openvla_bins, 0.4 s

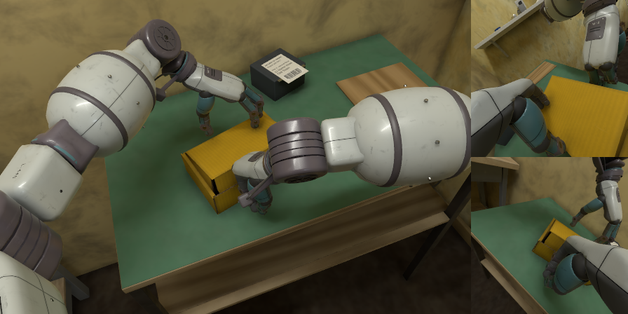R 51 101 754, 17 72 68, -52 -52 68, 0, tips 21 51 152, 31 65 154, 6 67 154. L -13 -78 853, 14 62 77, -99 15 6, 89, tips 27 -6 154, 27 -115 155, 6 -116 155. Base. Camera 710, -10 -63 -77

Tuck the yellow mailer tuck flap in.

133 117 92 128 128 128 0 128 128 128 128 128 128 128 128 128 148 152 108 127 116 138 200 123 132 127 129 128 128 128 128 128 128 128 128
